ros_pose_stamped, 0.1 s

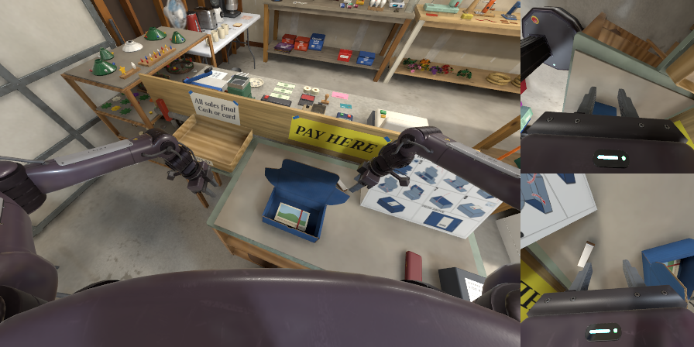R 505 -396 154, 9 16 -98, -82 57 1, 57. L 479 189 152, -1 -34 -94, 100 -3 0, 40. Base. Head 0 55. Camera 129 -1 774, 57 0 -82, 0 -100 0
right_pose: {position: {x: 0.5046, y: -0.3963, z: 0.1541}, orientation: {x: -0.460, y: 0.883, z: 0.049, w: 0.078}}
right_gripper: {position: 0.0565}
left_pose: {position: {x: 0.4787, y: 0.1888, z: 0.1522}, orientation: {x: 0.708, y: 0.685, z: -0.124, w: 0.119}}
left_gripper: {position: 0.0396}
base: {forward: 0.0000, left: 0.0000, turn_left: 0.000}
head: {pan: 0.000, tilt: 0.961}

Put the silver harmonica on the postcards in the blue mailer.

right_pose: {position: {x: 0.5335, y: -0.3993, z: 0.1412}, orientation: {x: -0.354, y: 0.932, z: 0.030, w: 0.073}}
left_pose: {position: {x: 0.4783, y: 0.1886, z: 0.1525}, orientation: {x: 0.708, y: 0.685, z: -0.124, w: 0.119}}
base: {forward: 0.0000, left: 0.0001, turn_left: 0.000}
